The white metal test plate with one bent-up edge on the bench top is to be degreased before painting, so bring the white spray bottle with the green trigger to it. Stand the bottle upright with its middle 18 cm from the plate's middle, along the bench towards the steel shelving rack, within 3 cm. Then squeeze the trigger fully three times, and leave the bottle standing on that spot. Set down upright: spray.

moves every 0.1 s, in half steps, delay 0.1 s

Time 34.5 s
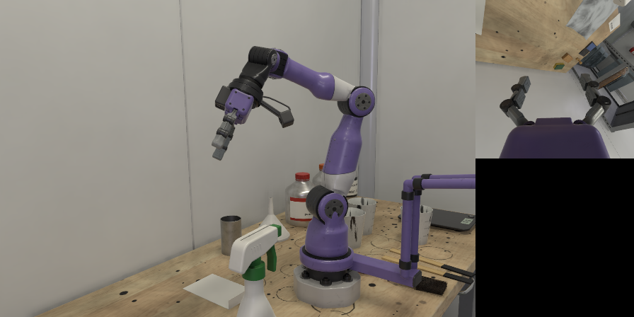C510 R489531434456582464506462408082

hold
R498500495496504498500
R497500489492512493500
R496500477483524486500
R493502462475538479500
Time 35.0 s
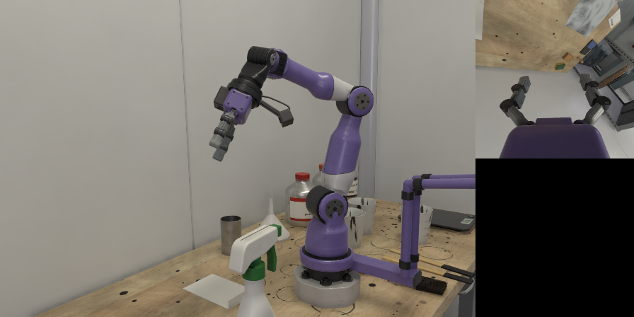C510 R489531432456582463498458409082

R493502451468550471500
R496504441463560464500
R500508436462566461500
R508512436462566461500
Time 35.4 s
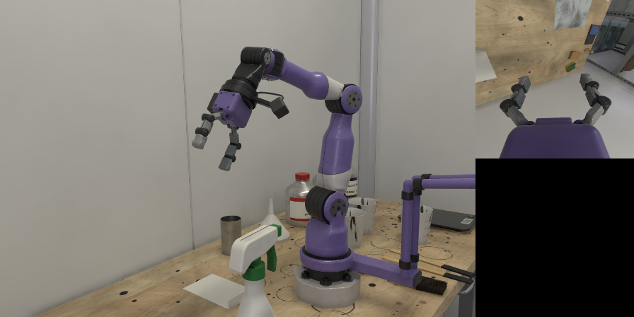C510 R488532421460582459453444432082

R515514435465568460500
R519516435467570459500
R526518436467570459500
R533520440469570460500
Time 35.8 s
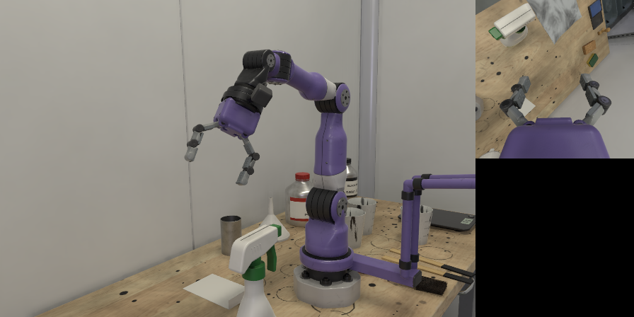C510 R491535407463583458413453483082

R541522445472570460500
R548522446474572461500
R548522453478568465500
R547522464482560470500
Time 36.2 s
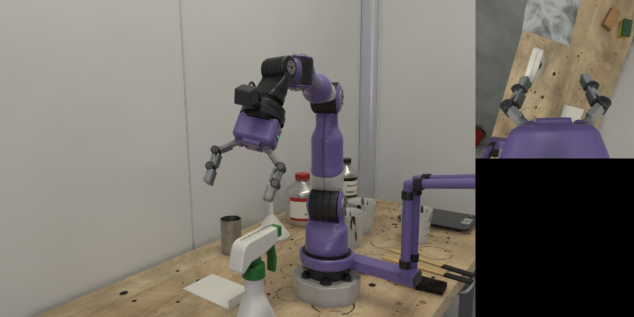C510 R500540395465585461410482540082

R538516475486546479500
R528510486492530486500
R515506492495516493500
R506502497497506496500
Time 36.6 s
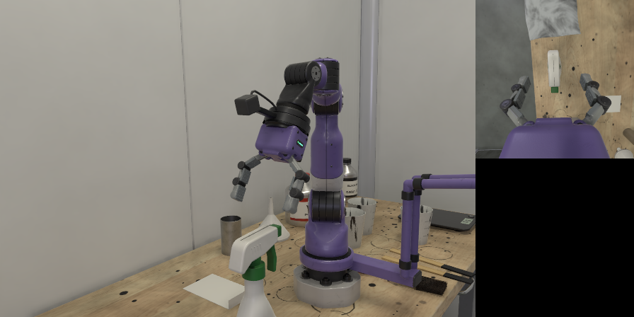C510 R507543390466587464426499567082

hold
hold
R498500499
R498504499
R496510498
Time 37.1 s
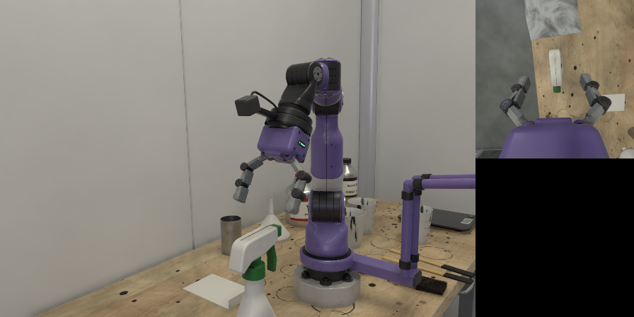C510 R508543390466587463427500568082

R494520494
R492528493
R492536493500498500500
R490538493
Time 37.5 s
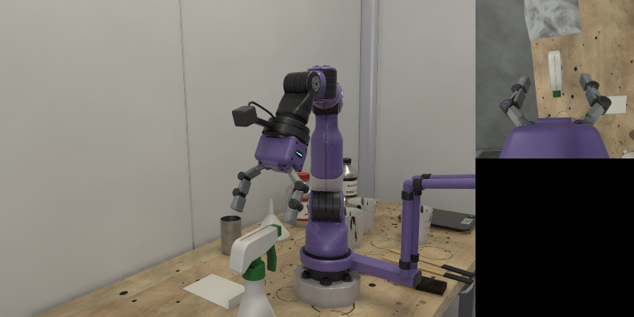C510 R506548389466587464427500568082

R490536493
R492530493
R496522495500498500500
R496514498
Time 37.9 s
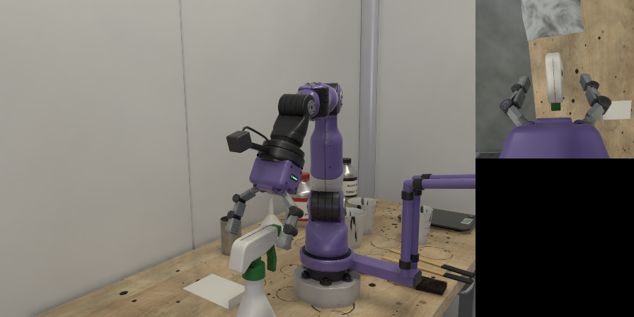C510 R504556387466587463426500567082

R498506499
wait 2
R500500500500500500460
R500500500500500500460
R500500500500500500460
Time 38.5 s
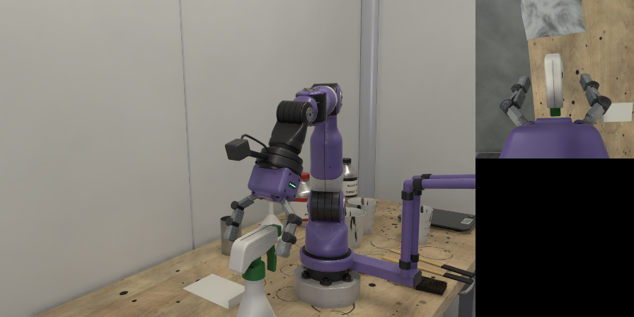C510 R504557387467587463426500567082

hold
R500500500500500500460
R500500500500500500460
R500500500500500500460
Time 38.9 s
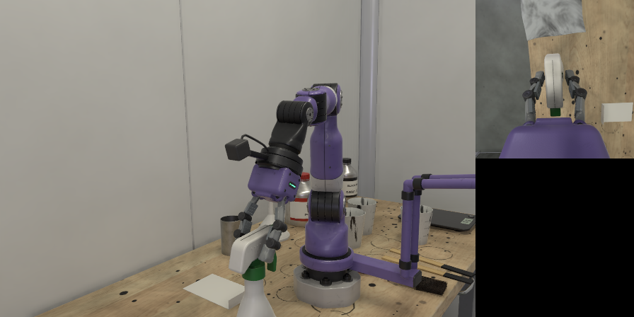C510 R504557387467587463426500567041

R500500500500500500460
R500500500500500500460
R500500500500500500463
hold
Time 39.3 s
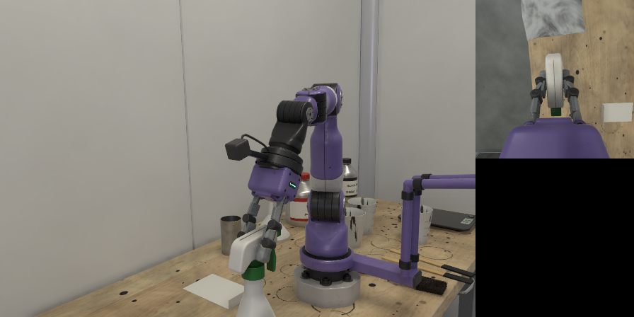C510 R504557387467587463426500567024

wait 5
R499492502
R496484503
R494470503
R494464506
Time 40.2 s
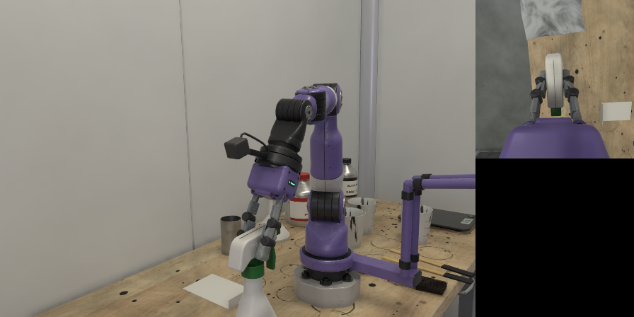C510 R504556387467587464426500567024

R497462505
R498470504
R499484502
hold
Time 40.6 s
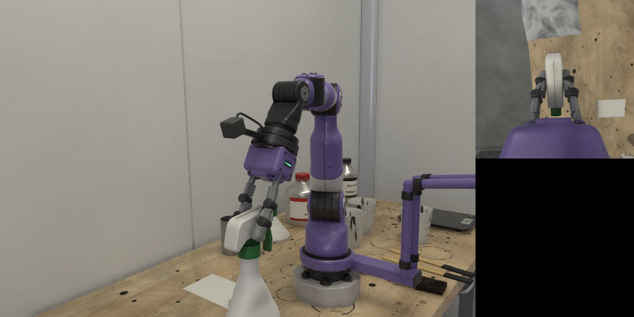C510 R503550388467587464426500567024

hold
R493494510
R480494521
R464496537
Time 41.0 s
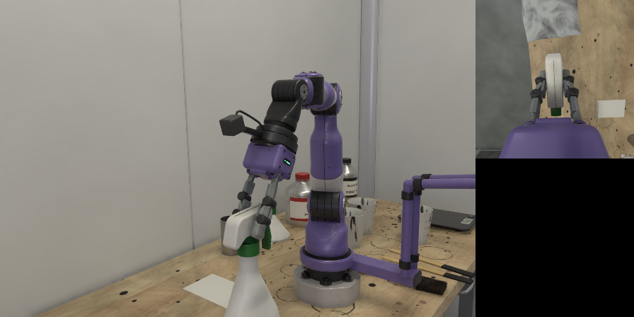C510 R502549389467587463426500567024

R449496552
R439496567
R431496576501502503500
R427496579
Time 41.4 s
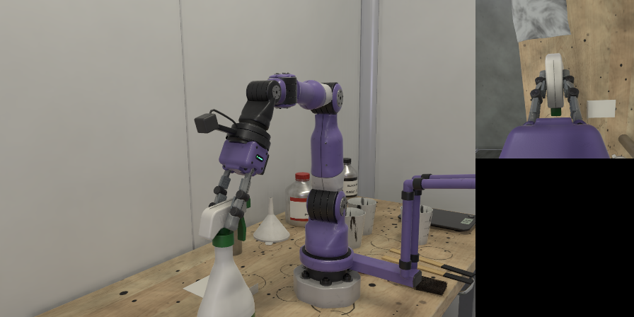C510 R492549400467587463425501567024

R427496579
R427496579500502500500
R427496579
R431496576
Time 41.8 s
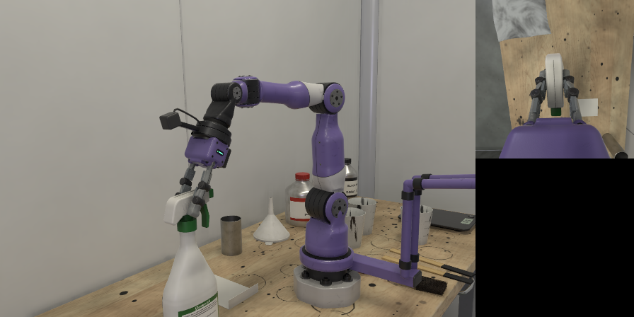C510 R476549417467587463426500567024

R435500574502502501500
R442508564
R451514556
R465518540
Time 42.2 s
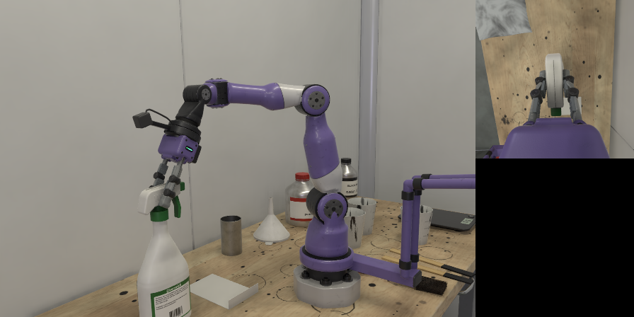C510 R462551433466587464426500567024

R476520528
R487520516
R493516508
R499508502
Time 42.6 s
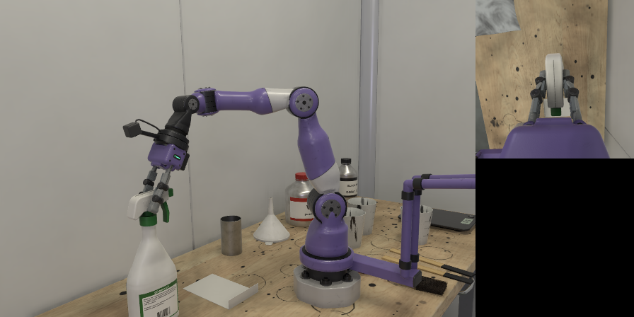C510 R456556440466587464426499568024

R502504501
hold
R500498500
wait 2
R500502500500500500540
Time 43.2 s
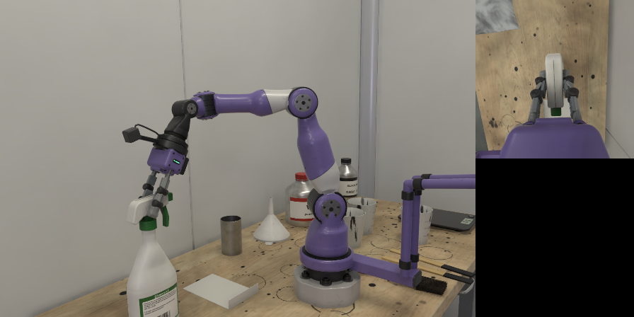C510 R456557440466587464426500568024

R500502500500500500540
R500502500500500500540
R498502499500500500540
R498502499500500500540
R500500500500500500540
R502500501500500500524
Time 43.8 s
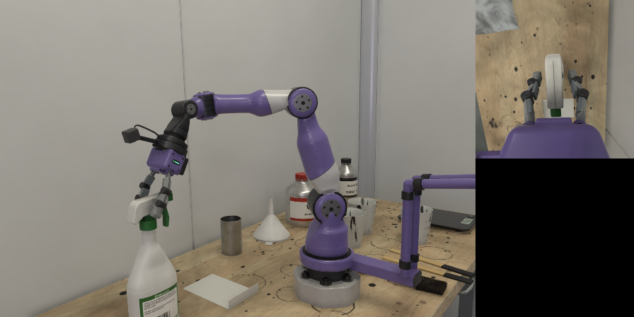C510 R455558440466587464426500568058

hold
hold
hold
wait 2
R502502501497506501500
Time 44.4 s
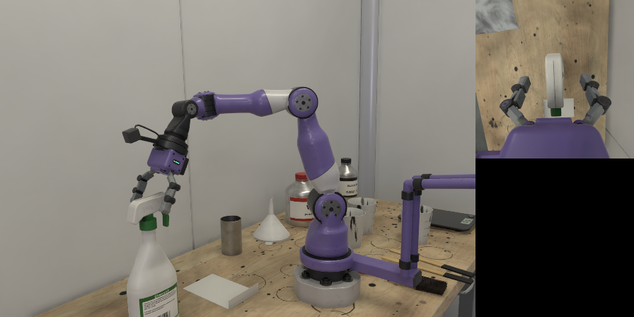C510 R456558440466587464426500568082

R505504503497516501500
R509508509497528501500
R513514514496538500500
R520518518497548501500
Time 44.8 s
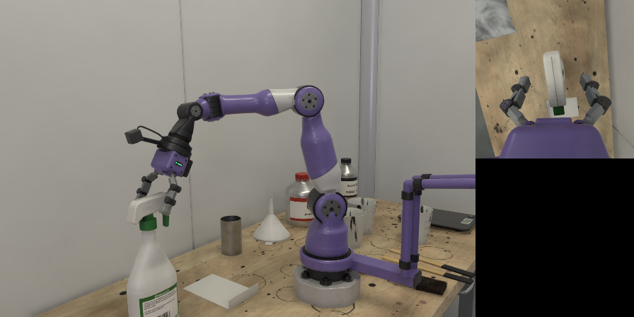C510 R456559441461586466435501576082

R522520519500554500500
R522522514503554499500
R520522509504552500500
R516518504505550503500
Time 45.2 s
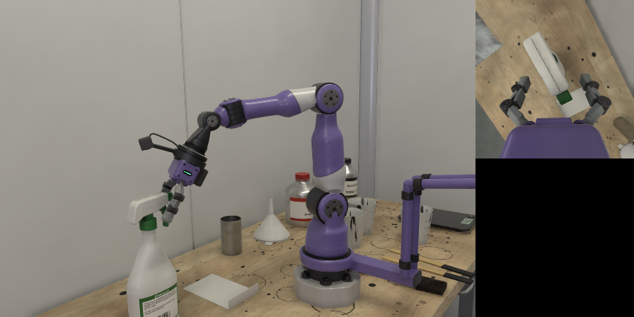C510 R461563445451585483469501595082

R510516499506548506500
R502516492506548510500
R494514490508546515500
R487510491510546524500
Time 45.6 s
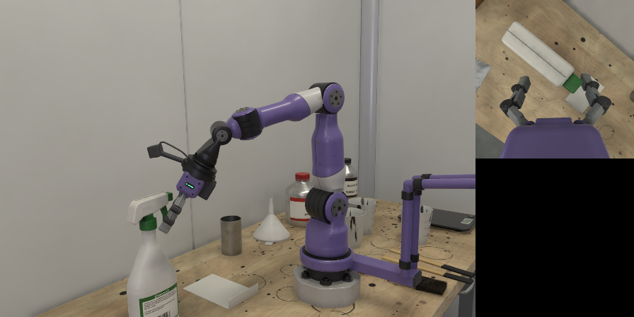C510 R463567445445583506506497600082

R482506490512546529500
R479504493513544534500
R476504498511542538500
R479502500509536537500
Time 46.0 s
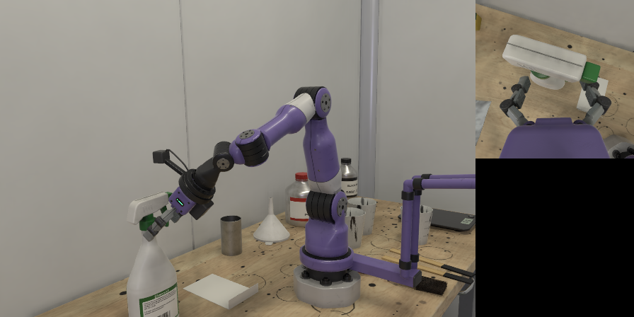C510 R459569443435569533541494591082

R485500503510528533500
R489500503507520524500
R495500502503512515500
hold
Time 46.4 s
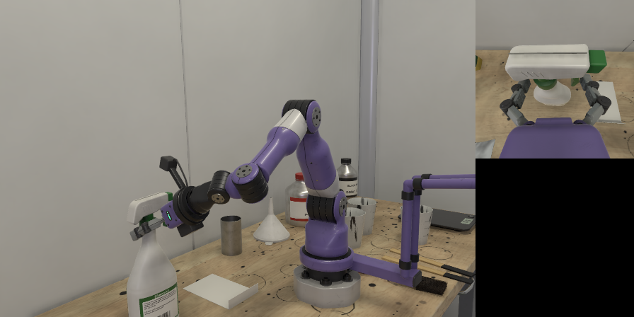C510 R456569443431549552561501579082

R500500500501500503500
R500500500502500501500
hold
hold
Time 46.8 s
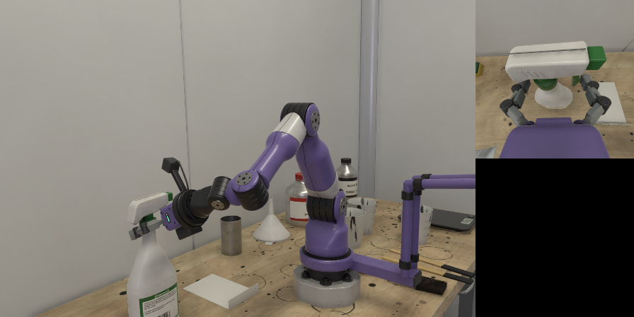C510 R456569443430547554563503578082

R497500501500500500460
R497500501500500500460
R500500500500500500460
hold
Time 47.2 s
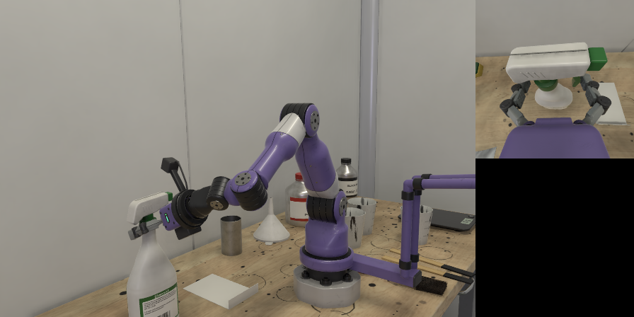C510 R455569443430547555563503578082

hold
R500500500500500500468
hold
hold
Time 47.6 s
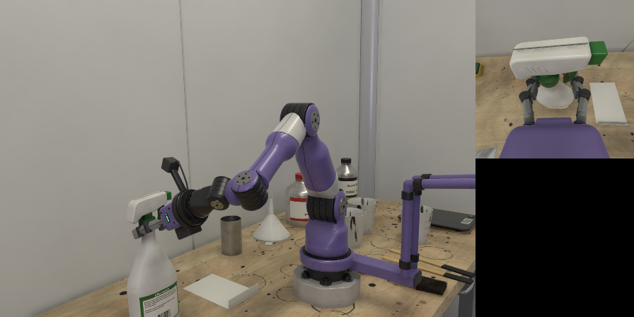C510 R455569443430546554563503578049

R500502500501500498500
hold
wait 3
R501502503502500496521
hold
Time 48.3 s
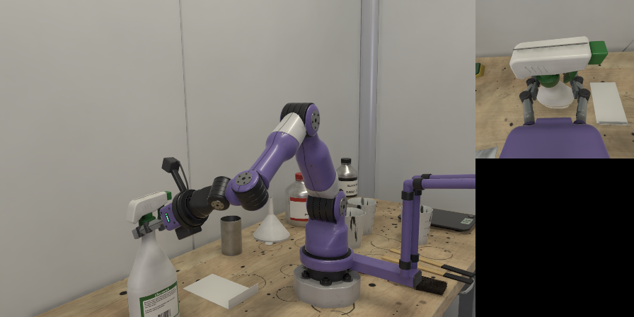C510 R455569443430546554563504578049

hold
hold
hold
R498498499500500500500
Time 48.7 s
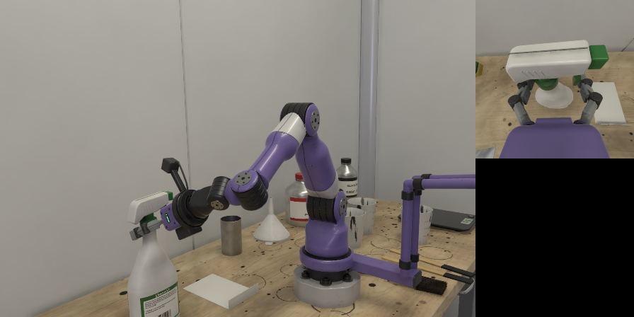C510 R456569443430547554563502578070

hold
R501500498
R501500498500500500469
hold
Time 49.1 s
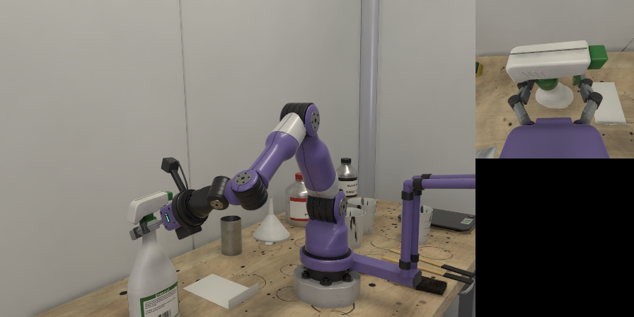C510 R456569443430547554563503578070

hold
hold
hold
hold
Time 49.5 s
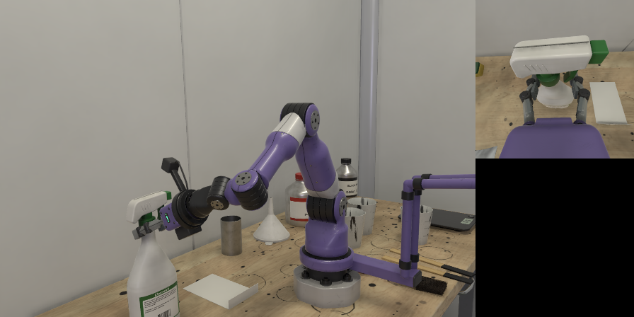C510 R455569443430547554563503578048

hold
hold
R501500503501500498521
hold
hold
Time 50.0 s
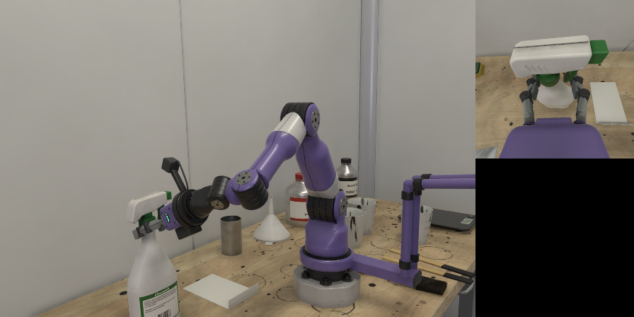C510 R455569443430547554562504578048

R500500500
hold
hold
hold
R500500500502500501470
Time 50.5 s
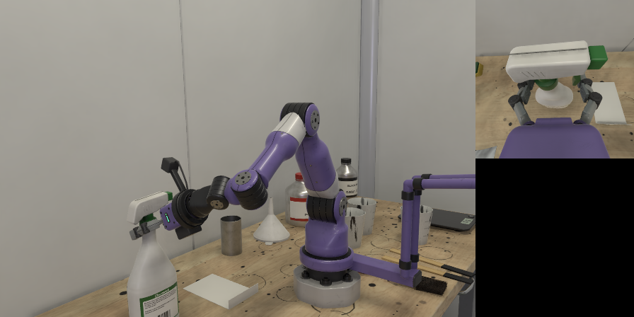C510 R456569443430547554563503578069

hold
R501500498500500500500
hold
hold
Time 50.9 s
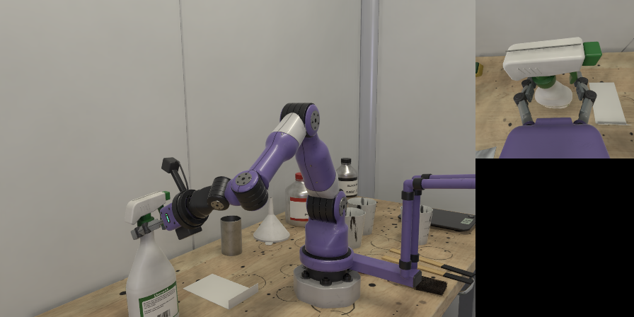C510 R456569443430547554563503578053

hold
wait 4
R499500502501500498534
hold
hold
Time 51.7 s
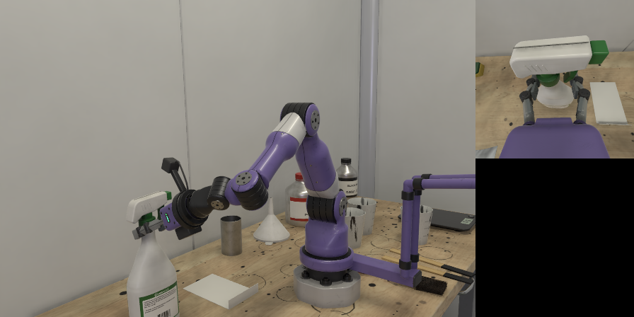C510 R455569443430547554562504578048

hold
hold
hold
hold
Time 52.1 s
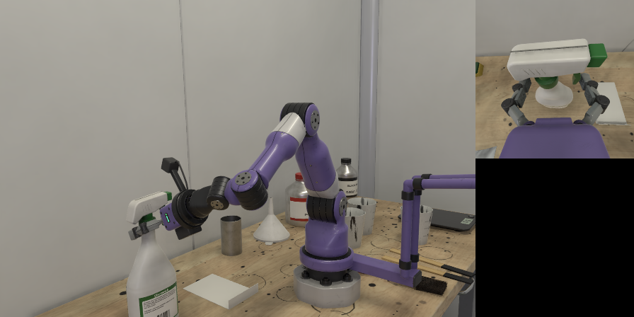C510 R455569443430547554563503578082

hold
hold
hold
hold
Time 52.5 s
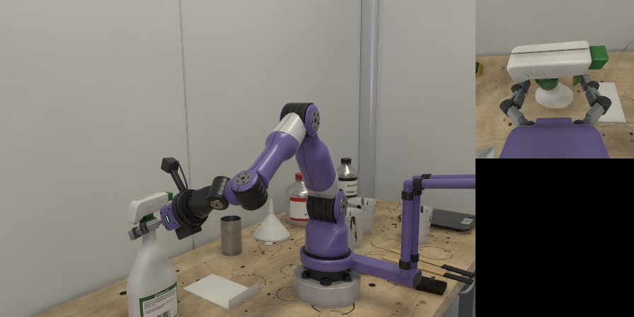C510 R455569443430547554563503578082

hold
hold
hold
hold
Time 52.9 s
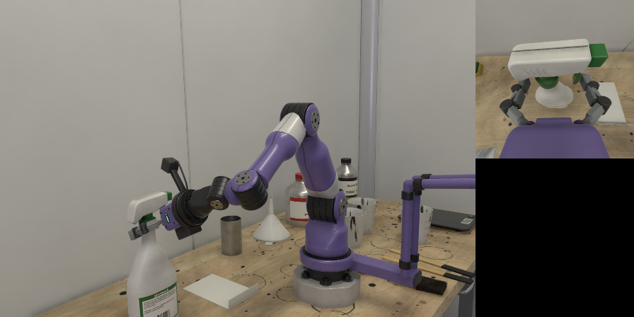C510 R455569443430547554563503578082

hold
R507500495
R517500489501498498500
R529500480501494498500
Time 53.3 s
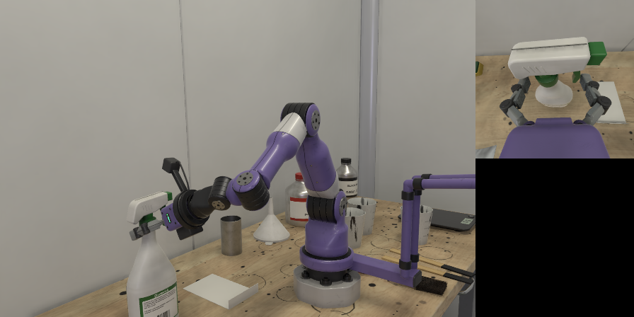C510 R457569442430547554562502578082

R540502472499490497500
R549502461500486496500
R553502454500482496500
R549502456500482496500
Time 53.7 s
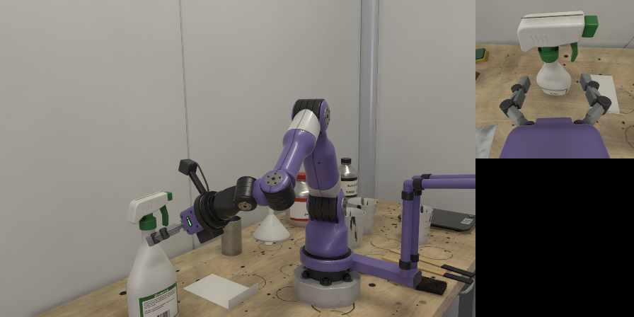C510 R466569435427548548555501584082

R541502463499486497500
R529502472499490497500
R519502483501492498500
R509502491
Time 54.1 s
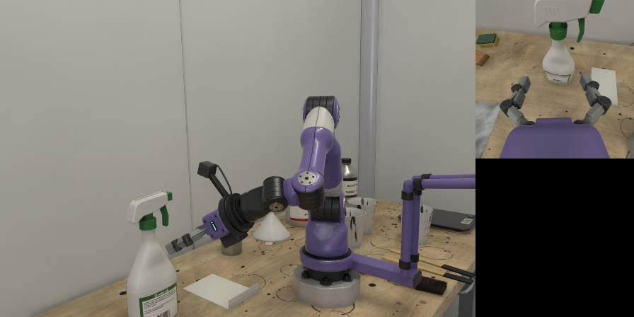C510 R474569427423550540546500589082

hold
R500500500
hold
hold
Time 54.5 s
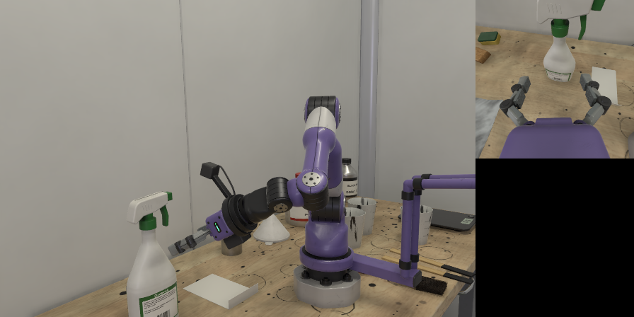C510 R475570427423550539545500589082

hold
hold
hold
hold
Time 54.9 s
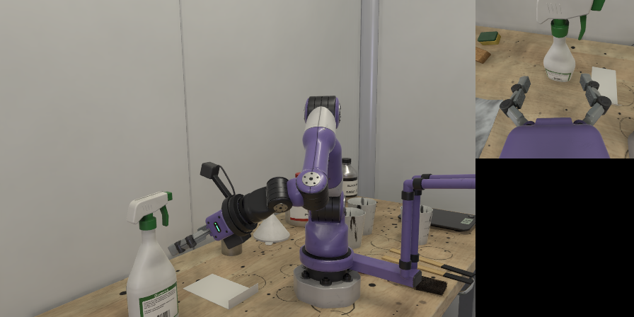C510 R475570427423550539545500589082

done
